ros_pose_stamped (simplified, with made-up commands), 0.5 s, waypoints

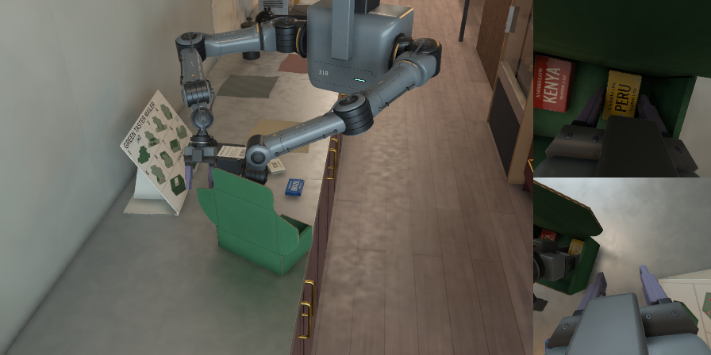R 597 -227 145, 45 22 -87, 43 -90 0, 61. L 616 -52 22, 34 0 -94, -2 -100 0, 63. Base. Camera 1597 727 1063, -68 -48 -55, -55 83 -4
right_pose: {position: {x: 0.5973, y: -0.2273, z: 0.1445}, orientation: {x: -0.942, y: -0.212, z: -0.253, w: 0.058}}
right_gripper: {position: 0.0612}
left_pose: {position: {x: 0.6164, y: -0.0519, z: 0.0221}, orientation: {x: 0.985, y: -0.009, z: 0.175, w: 0.000}}
left_gripper: {position: 0.0627}
base: {forward: 0.0000, left: 0.0000, turn_left: 0.000}

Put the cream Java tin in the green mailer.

right_pose: {position: {x: 0.5973, y: -0.2272, z: 0.1447}, orientation: {x: -0.942, y: -0.212, z: -0.253, w: 0.058}}
left_pose: {position: {x: 0.6136, y: -0.0522, z: 0.0852}, orientation: {x: 0.985, y: -0.017, z: 0.174, w: 0.002}}
left_gripper: {position: 0.0608}
base: {forward: 0.0001, left: 0.0000, turn_left: 0.000}
